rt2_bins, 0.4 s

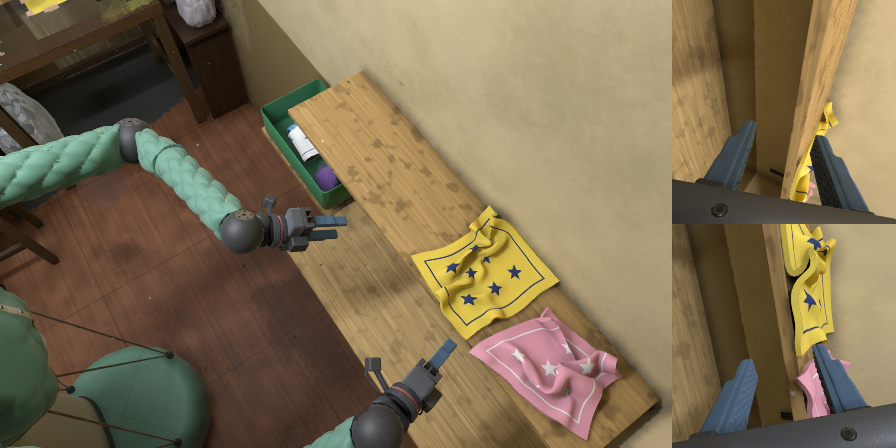R 855 -507 1124, 93 22 -31, 30 7 95, 50. L 831 -167 1119, 87 -32 -37, 34 -13 93, 49. Base. Camera 595 -554 2079, 23 37 -90, 83 -55 -2

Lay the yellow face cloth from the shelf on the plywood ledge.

0 128 128 128 128 128 128 139 139 75 130 126 122 118 141 128 128 128
